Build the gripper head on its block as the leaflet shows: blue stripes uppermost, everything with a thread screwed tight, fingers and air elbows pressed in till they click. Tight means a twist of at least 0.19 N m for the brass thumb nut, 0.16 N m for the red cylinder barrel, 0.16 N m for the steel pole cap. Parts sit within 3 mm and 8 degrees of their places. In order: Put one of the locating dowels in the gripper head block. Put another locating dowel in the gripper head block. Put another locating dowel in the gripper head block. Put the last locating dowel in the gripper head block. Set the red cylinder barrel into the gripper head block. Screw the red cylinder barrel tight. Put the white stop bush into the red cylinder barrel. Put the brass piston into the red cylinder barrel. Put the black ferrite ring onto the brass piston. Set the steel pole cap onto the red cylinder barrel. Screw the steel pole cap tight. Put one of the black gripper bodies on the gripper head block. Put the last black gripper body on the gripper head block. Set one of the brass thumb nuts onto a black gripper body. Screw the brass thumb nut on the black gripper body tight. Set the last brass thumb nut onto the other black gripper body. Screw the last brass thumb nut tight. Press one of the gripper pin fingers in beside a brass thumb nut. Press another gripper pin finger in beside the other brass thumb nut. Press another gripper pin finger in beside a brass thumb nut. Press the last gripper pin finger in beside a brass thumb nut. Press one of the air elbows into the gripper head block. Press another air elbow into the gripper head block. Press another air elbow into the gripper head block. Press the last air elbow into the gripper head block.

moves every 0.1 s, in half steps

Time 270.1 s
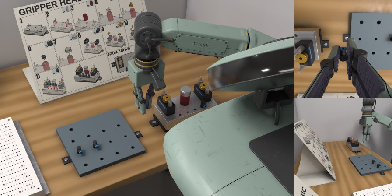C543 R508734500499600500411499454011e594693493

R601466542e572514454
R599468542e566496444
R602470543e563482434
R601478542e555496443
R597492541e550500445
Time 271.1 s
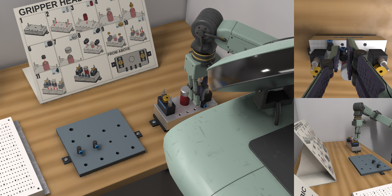C543 R544744515500600500411500454011e620699471

R500534500
R500516500
hold
hold
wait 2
R500502500
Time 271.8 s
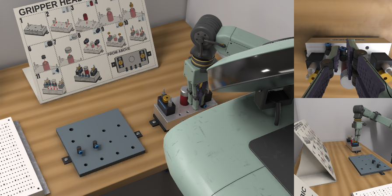C543 R544747515500600500411500454011e621702471

R500504500500502500500
R500506500
R500506500
R502506499
R502506499
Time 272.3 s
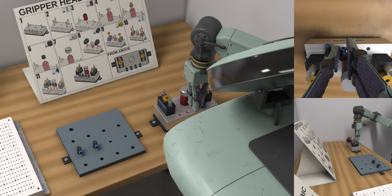C543 R544749515500600500411500455011e621702471

R502510499
R500512500
R500512500
R500508500
R500504500
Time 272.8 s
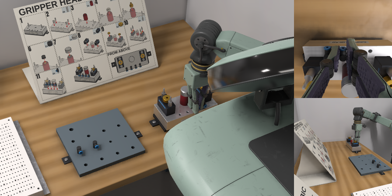C543 R544751515500600500411500455011e622704471

hold
hold
hold
R500504500
R500508500
R500510500
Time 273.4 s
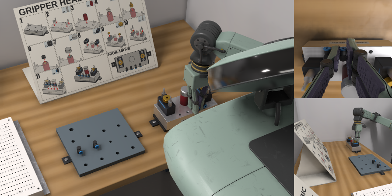C543 R544752515500600500411500455011e622704471

R500512500
R500514500
R500516500
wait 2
R500510500
R500504500
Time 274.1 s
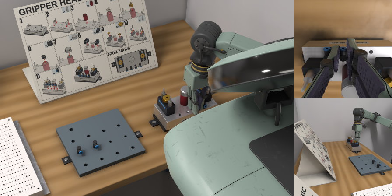C543 R544752515500600501411500455011e622704471

R500500500
R500496500
hold
hold
R497496499500500500510
R497496499500500500504
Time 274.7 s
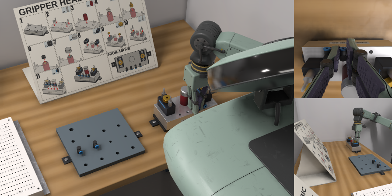C543 R544752515500600500411500455013e622704471

hold
R500496500
R500482500
R500460500
R500432500
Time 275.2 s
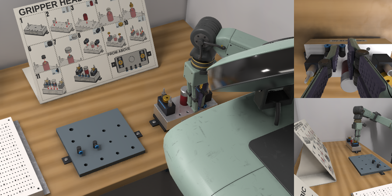C543 R544747515500600500411500455015e621702471

R492416496
R464428484e474450510
R432452471500500500508
R410480461
R406502460
